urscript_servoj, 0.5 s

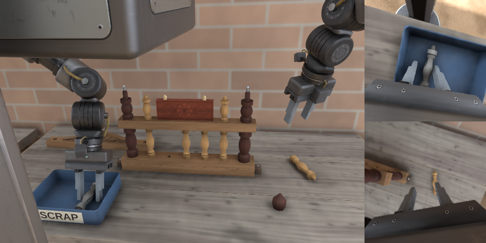R joints 73 51 -102 90 -45 -11 86, 555 -356 180, 26 18 -95, 61 -79 2, 48. L joints 59 18 -118 88 -56 -9 -14, 300 152 24, -34 -4 -94, -13 99 0, 40. Torso joints 893. Camera -212 -256 495, 88 26 -41, 26 -96 -4
servoj([1.2662, 0.8986, -1.7781, 1.5712, -0.7915, -0.1911, 1.4976]) # right
rq_move(144) # right
servoj([1.0228, 0.3097, -2.0614, 1.5272, -0.9714, -0.1562, -0.2380]) # left
rq_move(163) # left
set_torso([0.893])

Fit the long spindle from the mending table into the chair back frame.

servoj([1.0653, 0.7858, -1.8002, 1.2110, -0.5444, -0.1039, 1.4639]) # right
servoj([1.0208, 0.3090, -2.0623, 1.5226, -0.9692, -0.1551, -0.2416]) # left
set_torso([0.894])
